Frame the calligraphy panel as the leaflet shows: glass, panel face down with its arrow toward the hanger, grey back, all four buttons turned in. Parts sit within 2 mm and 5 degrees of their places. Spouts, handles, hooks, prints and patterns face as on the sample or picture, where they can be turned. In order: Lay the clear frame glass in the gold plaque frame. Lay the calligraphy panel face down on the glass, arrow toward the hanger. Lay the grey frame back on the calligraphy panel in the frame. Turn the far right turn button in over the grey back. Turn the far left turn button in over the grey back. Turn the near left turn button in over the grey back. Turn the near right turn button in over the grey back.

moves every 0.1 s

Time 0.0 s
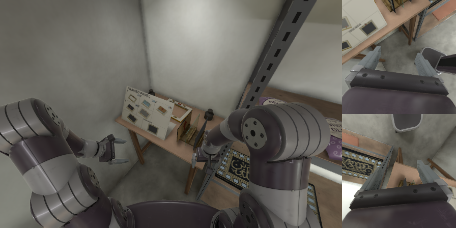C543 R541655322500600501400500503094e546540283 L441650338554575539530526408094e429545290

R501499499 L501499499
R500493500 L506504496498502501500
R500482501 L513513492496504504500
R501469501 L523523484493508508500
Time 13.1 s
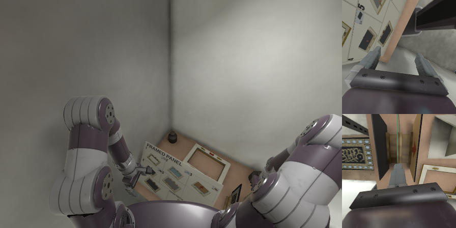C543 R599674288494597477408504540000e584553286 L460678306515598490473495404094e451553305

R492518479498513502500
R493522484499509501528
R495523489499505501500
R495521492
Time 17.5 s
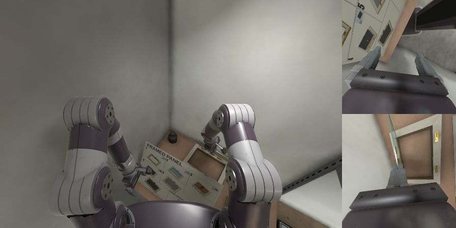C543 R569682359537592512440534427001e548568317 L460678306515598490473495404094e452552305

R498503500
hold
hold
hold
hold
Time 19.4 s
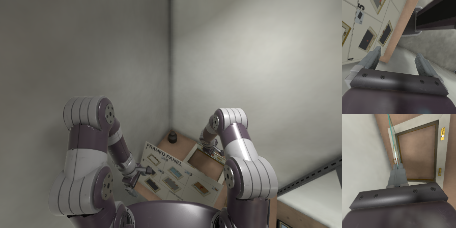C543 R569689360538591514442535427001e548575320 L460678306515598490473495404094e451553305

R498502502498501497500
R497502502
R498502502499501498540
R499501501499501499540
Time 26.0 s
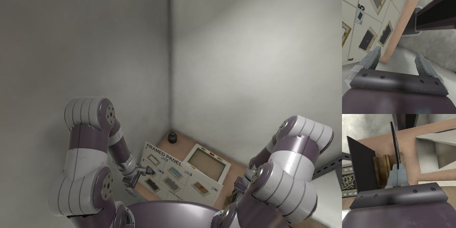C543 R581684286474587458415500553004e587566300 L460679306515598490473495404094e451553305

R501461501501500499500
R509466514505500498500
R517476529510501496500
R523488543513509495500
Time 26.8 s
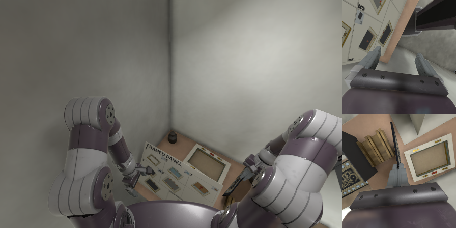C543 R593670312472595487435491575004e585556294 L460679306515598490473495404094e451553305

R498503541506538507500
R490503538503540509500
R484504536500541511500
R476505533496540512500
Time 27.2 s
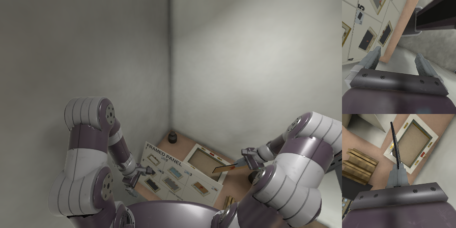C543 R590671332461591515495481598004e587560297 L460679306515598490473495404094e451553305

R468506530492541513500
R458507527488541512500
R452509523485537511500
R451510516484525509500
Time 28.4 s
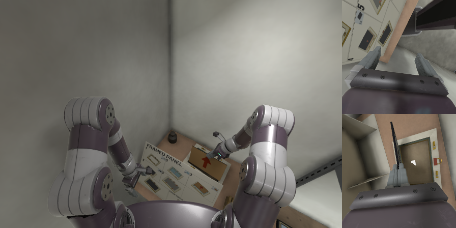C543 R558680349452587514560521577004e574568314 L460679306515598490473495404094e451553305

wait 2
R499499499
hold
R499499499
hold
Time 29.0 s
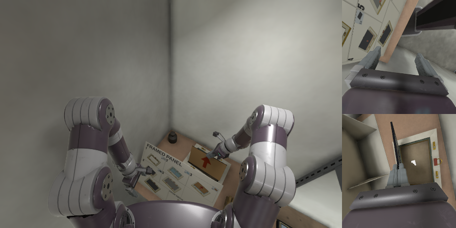C543 R557681349452587514560521577004e574568314 L460679306515598490473495404094e451553305

hold
R499503499500501501500
R499508498
R499510498
R499510498501500500500
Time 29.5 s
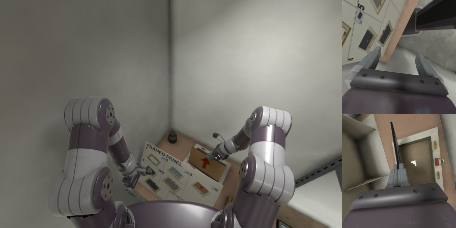C543 R557684349452586514561521577004e574570315 L460679306515598490473495404094e451553305

R498507498
R496504498501501501500
R497503497501501501500
R499502496502501502500
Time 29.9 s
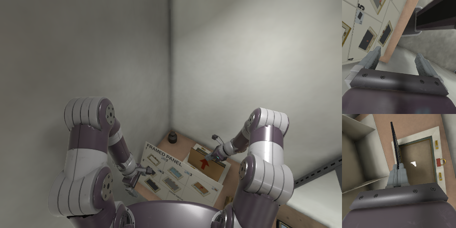C543 R556687348451586516561521576004e575573316 L460679306515598490473495404094e451553305

R501502496502500503500
R502503496501500502540
R501502497501500501540
R500500498500500501540
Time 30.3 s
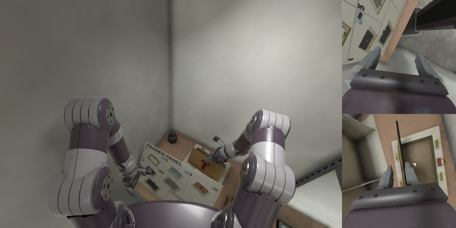C543 R557688347449584518561520577044e577574315 L460679306515598490473495404094e451553305

R499499499500500500536
hold
hold
R500499500
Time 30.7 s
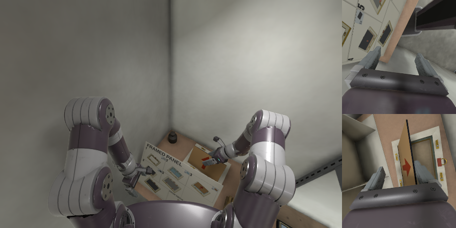C543 R557688347449584518561520577080e577574315 L460679306515598490473495404094e451553305

R504503504
R509508510
R512512515
R514516517
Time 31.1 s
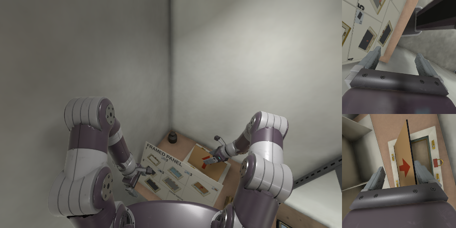C543 R560691352449584518561521577080e579579318 L460679306515598490473495404094e451553305

R514518516
R512520514
R510521513
R508523511
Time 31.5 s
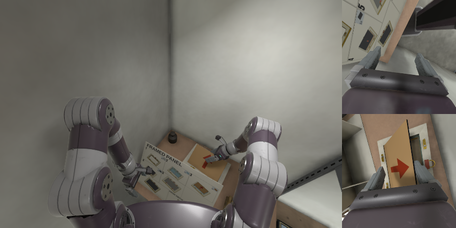C543 R566700358448584518560521577080e582589322 L460679306515598491473495404094e451553305

R507524508
R505523506
R503520504
R502516502
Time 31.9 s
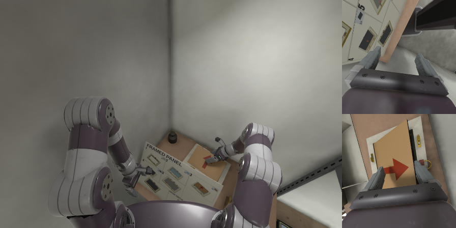C543 R568710362448584518561521577080e584600324 L460679306515598490473495404094e451553305

R502511502
R503508502
R503504503
R503499504
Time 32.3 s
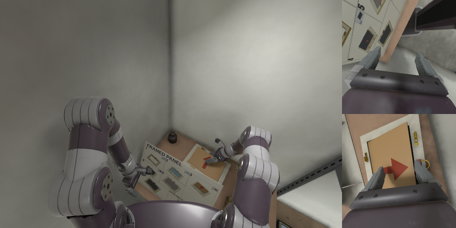C543 R570714363449584518561521577080e585604324 L460679306515598490473495404094e451553305

R503491504
R503484503
R501477502
R500475501
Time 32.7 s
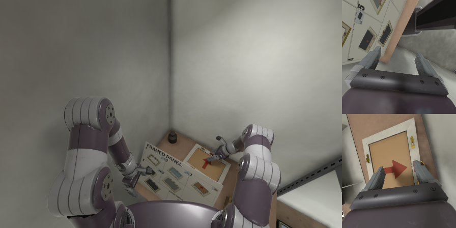C543 R571709365449584518561520577080e585600324 L460679306515598490473495404094e451553305

R500483499
hold
hold
hold
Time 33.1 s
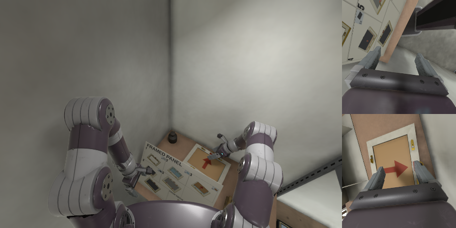C543 R571704365449584518561520577080e585596323 L460679306515598490473495404094e451553305

R500490495502495499500
R500479488504489497497
R502471475506483494500
R504468462509478491496
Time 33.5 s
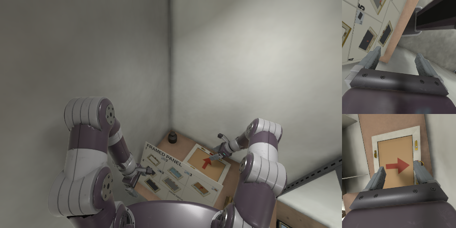C543 R572697360451586516550513586077e584588320 L460679306515598490473495404094e451553305

R506469452510476490500
R508472446509475489493
R511475444508475488500
R513478443506475489492
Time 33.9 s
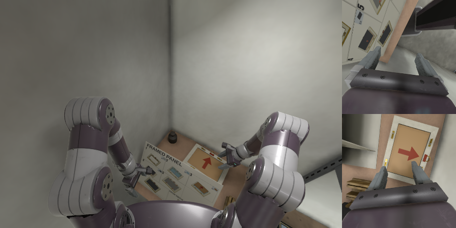C543 R575687342459590514522495597066e583570308 L460679306515598490473495404094e451553305

R516480443504476490500
R519481443503476490493
R521483443501476491500
R523484444499476492492
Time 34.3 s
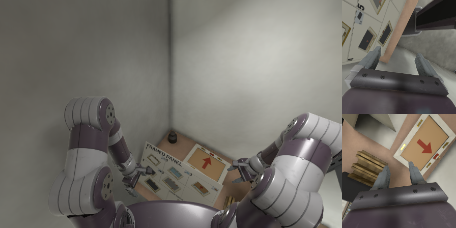C543 R583679318470595509486487598051e584558293 L460679306515598490473495404094e451553305

R527486445497475493500
R530487446495475495494
R532490447494475497500
R534492448493474498497
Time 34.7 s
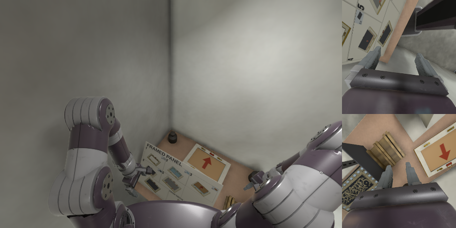C543 R597672293478597494448493585037e587553281 L460679306515598490473495404094e451553306

R534496451493473499500
R531500457494474499500
R522505469496478499500
R513509480497483499500
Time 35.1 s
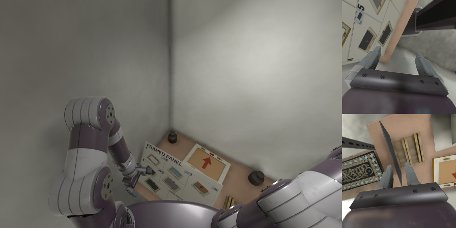C543 R609672276483597482423499564034e592554275 L460679306515598490473495404094e451553306

R505506491498490499500
hold
hold
hold
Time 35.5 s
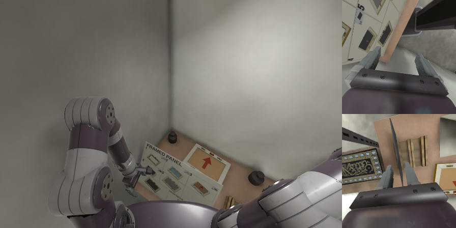C543 R612674273486596478416500554034e594555275 L460679306515598490473495404094e451553306

R499506497
R499513494500500499500
R498519493
R497522493
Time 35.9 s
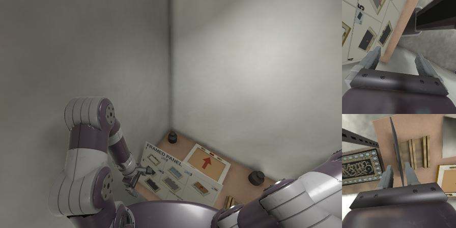C543 R611680271487597478416501554034e597559276 L460679306515598490473495404094e451553306

R496523493
R496520494
R497515496
R497510497500500499466
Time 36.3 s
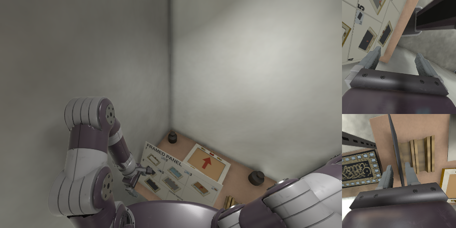C543 R610689269487596477416501554034e602566276 L460679306515598490473495404094e451553306

R498505498
hold
hold
R500497499
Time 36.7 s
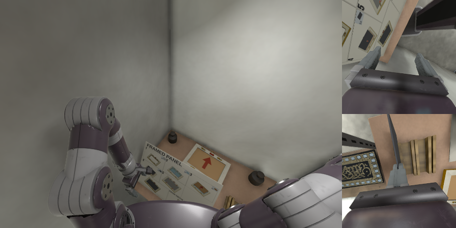C543 R610690269487597477416502554002e602567276 L460679306515598490473495404094e451553306

R500489499
R500478500
R500467500500498499500
R500461503500496498500
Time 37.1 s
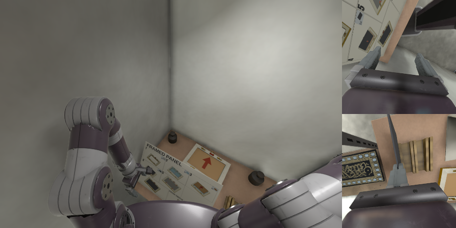C543 R610684269487597478415501553002e597560274 L460679306515598490473495404094e451553306

R504466521502487495500
R507475541504479492500
R507483553505476491500
R506489558505477491500
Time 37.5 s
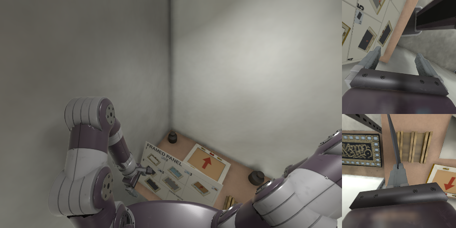C543 R613670284503598481405509529002e585551280 L460679306515598491473495404094e451553306

R503493560505478491500
R499495560505479491500
R494497559504479491500
R488498557503479492500
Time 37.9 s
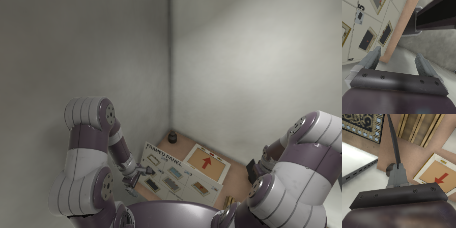C543 R612668309521597490402521500002e577552289 L460679306515598490473495404094e451553305

R481499556502478492500
R476501554501478493500
R470503551500478494500
R465504547500479494500
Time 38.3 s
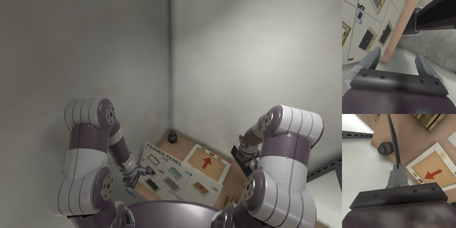C543 R605668330532595498409531473002e568556299 L460679306515598490473495404094e451553305

R461506543499479495500
R457508540498480496500
R454511536497480497500
R454514532497480498500
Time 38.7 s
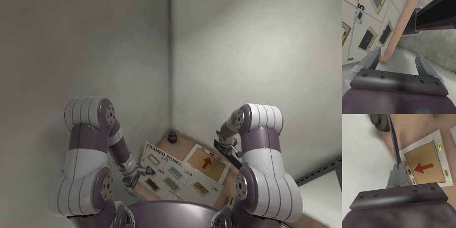C543 R585672350539592506425536444002e556561309 L460679306515598491473495404094e451553305

R456518527497481498500
R461521522498484498500
R474521514499490500500
R486519506500495501500
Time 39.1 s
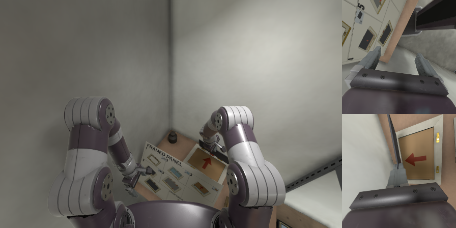C543 R570681359540591511441535427002e547569316 L460679306515598490473495404094e452553305

R495511501
R499503499500499500500
hold
R500499499
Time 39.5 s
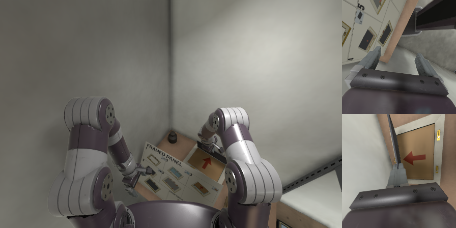C543 R568684360539591512442535426002e546572317 L460679306515598490473495404094e451553305

hold
hold
hold
R501499499
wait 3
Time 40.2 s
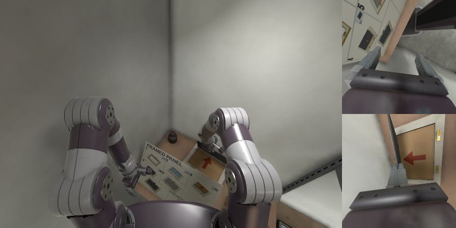C543 R568684360539591512442535426002e546572317 L460679306515598490473495404094e451553305

R500504499
R500508499
R500510500
R501509500501501500500
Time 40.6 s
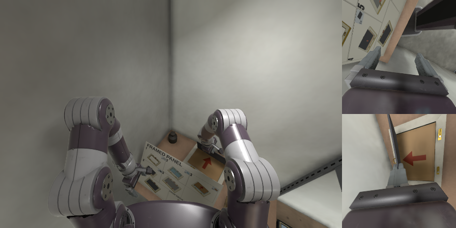C543 R568687361539591512442535426002e546574318 L460679306515598490473495404094e451553305

R503506500
R504503499
R502502500499500499500
R499502502499501498540
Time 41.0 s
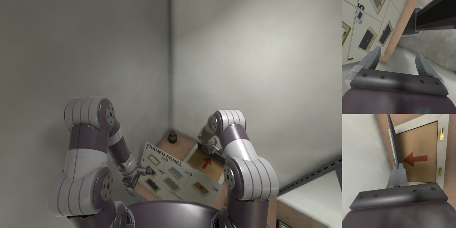C543 R569689361540591511441535427002e547576320 L460679306515598490473495404094e451553305

R499501501499501498540
R499499500500500499540
R500499499500500500540
R500499498500500500536
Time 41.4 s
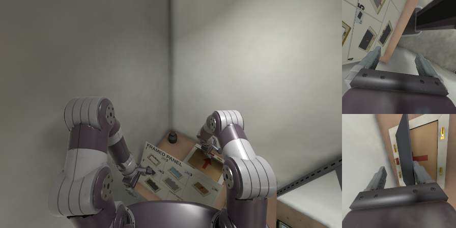C543 R569689362541590510441535427080e546577320 L460679306515598490473495404094e452553305

hold
R500500498
R496505493
R491510488
